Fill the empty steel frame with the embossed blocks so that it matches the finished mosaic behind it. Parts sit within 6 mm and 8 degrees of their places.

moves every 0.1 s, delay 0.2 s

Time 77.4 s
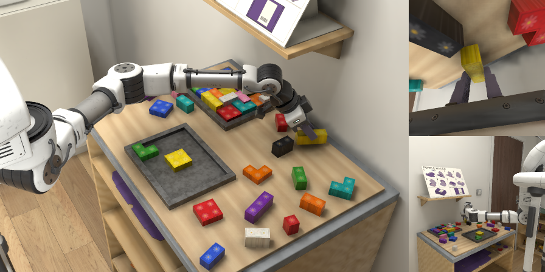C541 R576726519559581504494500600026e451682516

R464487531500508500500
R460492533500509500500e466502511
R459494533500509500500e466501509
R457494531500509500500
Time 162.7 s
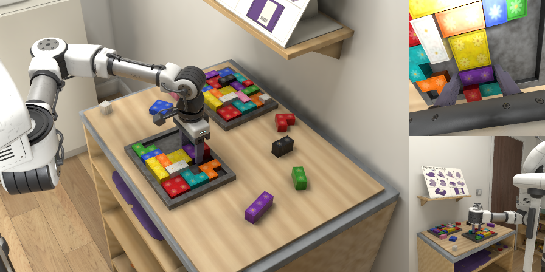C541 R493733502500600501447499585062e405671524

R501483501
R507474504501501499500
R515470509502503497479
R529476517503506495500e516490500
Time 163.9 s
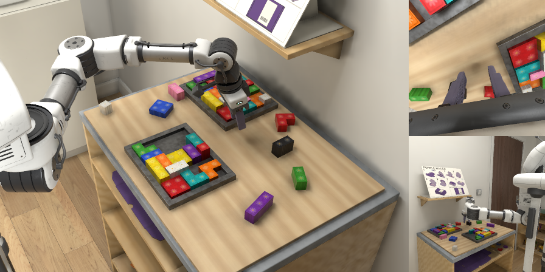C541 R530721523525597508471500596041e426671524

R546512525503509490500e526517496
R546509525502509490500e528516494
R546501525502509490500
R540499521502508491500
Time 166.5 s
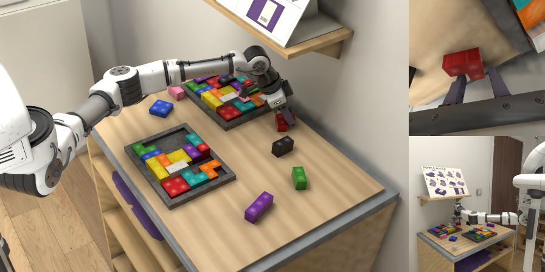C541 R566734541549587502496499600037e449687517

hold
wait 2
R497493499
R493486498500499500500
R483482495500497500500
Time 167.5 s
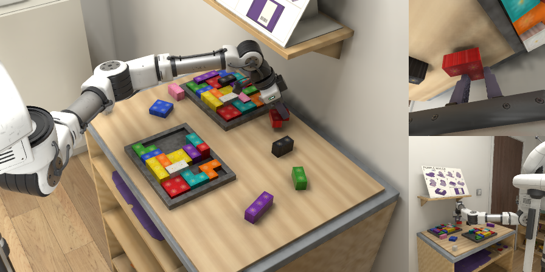C541 R557726539549587506491499600026e437683522

R451490484499492501500
R451490484500492501500
R451491484500492501500e454491501
R451490484499492500500e454492499
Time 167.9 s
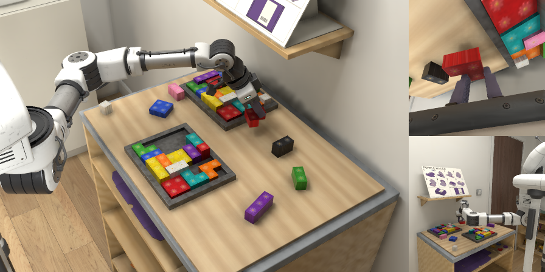C541 R537721533549587511479499598026e416680525

R451490484499492500500e455494496
R451491484499492501500e456495494
R451493484500491501500e457494491
R450497484500491501500e456497488
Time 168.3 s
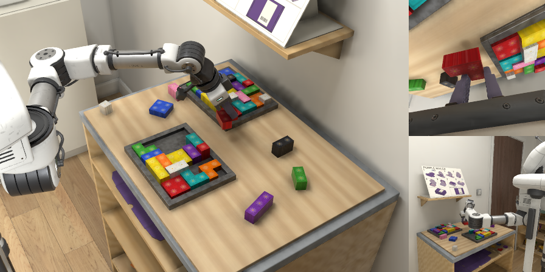C541 R516717526547587517468499595026e397677523

R450501484499492500500e455500486
R451502485499492500500e456501484
R454505485500492500500e458503482
R461511487500494501500e465506483
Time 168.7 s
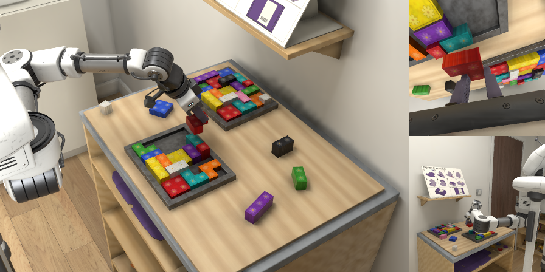C541 R495716520545587523456499590026e378677518

R470514491499495501500e472507485
R481512494
R489511496500498500500
R495506499
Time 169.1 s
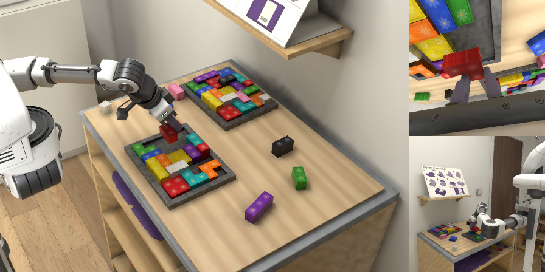C541 R480720515542587526448500585026e365680511

hold
R500500500
hold
hold
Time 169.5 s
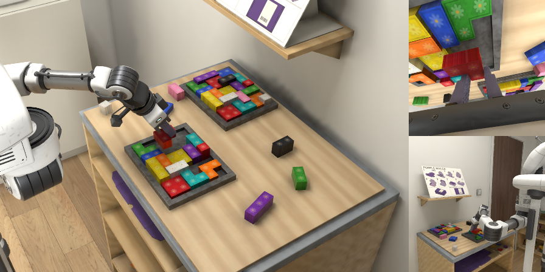C541 R478722514542587527447499585026e364681510

R501502500
R502504500
R501505500
R500505500
R500506499
R500506499
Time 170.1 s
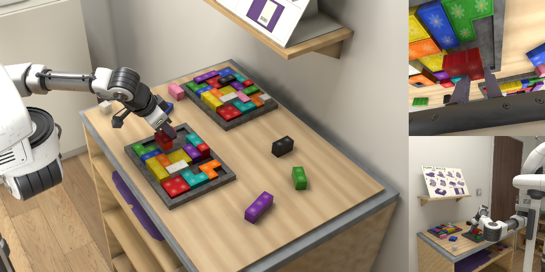C541 R478724514542587527447499585026e365682511

R500505500
R499503501
R499503501
R500504501
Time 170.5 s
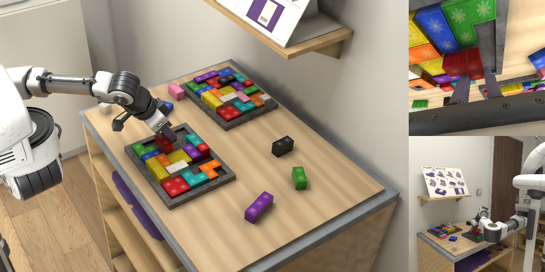C541 R478726514542587527447499585026e364683510

R500505500
R500505499
R500505499
R500506499
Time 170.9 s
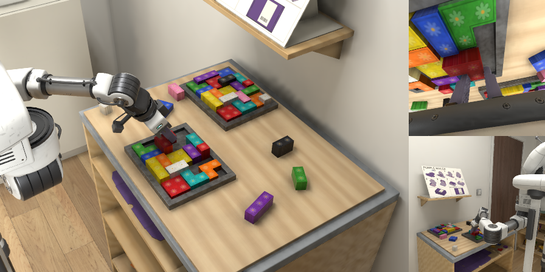C541 R478728514542587527447499585026e364684510

R500506499
R500505500
R500505500
R500505500
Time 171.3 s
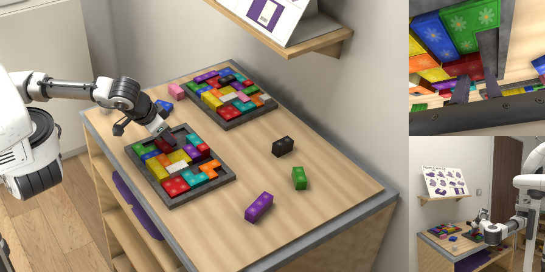C541 R478731514542587527447499585026e364686510

R500503500
R500501500
hold
hold
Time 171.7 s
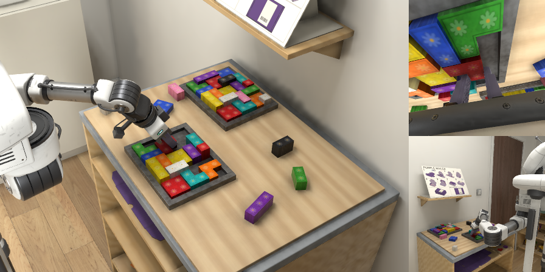C541 R478732514542587527447499585026e364687510

R500501500500500500510
R500501500500500500508
hold
hold
R500500500
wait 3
R500491500
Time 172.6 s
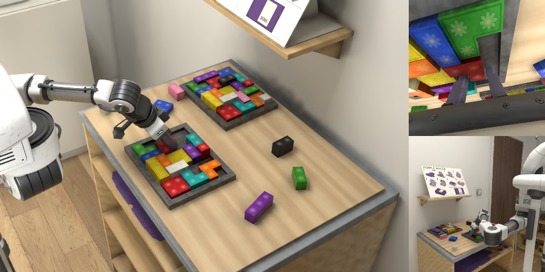C541 R478732514542587527447499585034e364687510

R498482502e500486500
R489477509498498503500
R477477518496496506507
R466484527494495508500
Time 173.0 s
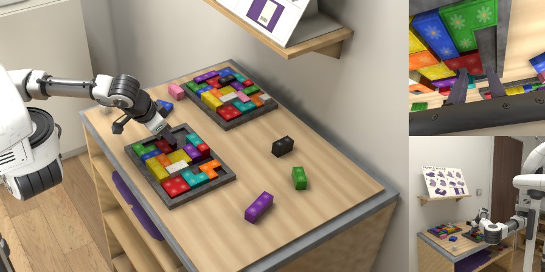C541 R476726515540588526446499584034e363682510

R458493533493494509500
R455498536492494510500e484487486
R454500536492493511500e488485489
R454500535492493511500e490487491
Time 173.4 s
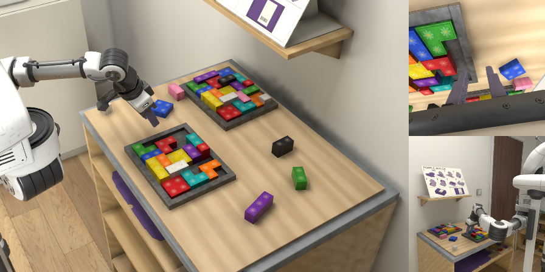C541 R460722528527594520440500580041e356676504

R455501535491493510500e494490494
R455500535491493510500e498489497
R457501534492494510500e500489499
R463504529493494508500
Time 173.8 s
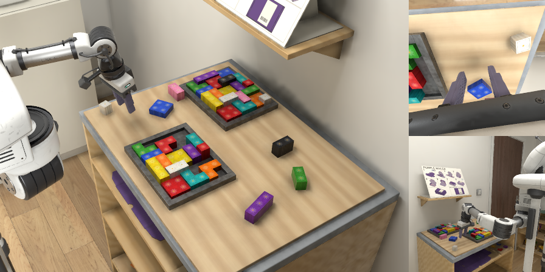C541 R441722543510599509432500573041e353671501

R470508524494495506500
R479510516496497505500
R488511509498499503500
R495507504
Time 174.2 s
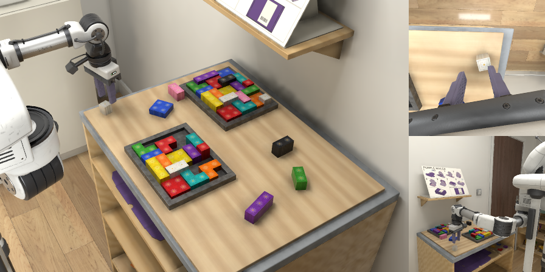C541 R428725554501600500427500569041e353671502

R499503501
hold
hold
R501505500
